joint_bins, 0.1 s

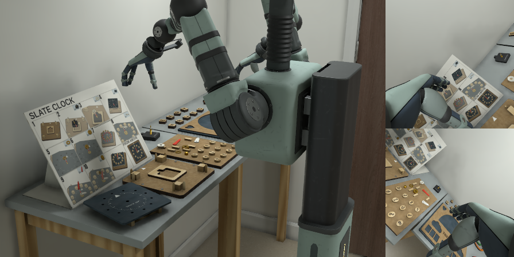R joints 161 -2 -79 139 -58 -15 -48, 306 -405 237, 0 0 -100, 100 0 0, 81, tips 13 -10 103, 18 89 104, 3 90 105, -11 90 102. L joints 149 -8 53 89 50 -22 8, 515 -48 290, 0 0 -100, -100 0 0, 81, tips 13 10 103, 18 -89 104, 3 -89 105, -11 -90 102. Torso joints 717. Base. Camera -424 1337 741, 45 -83 -34, -88 -48 0

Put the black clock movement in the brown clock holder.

120 125 130 125 120 131 135 255 128 128 128 128 128 128 128 128 128 128 128 128 128 133 128 130 131 125 134 255 128 126 129 128 130 129 128 130 128 128 130 128 128 128 128 128
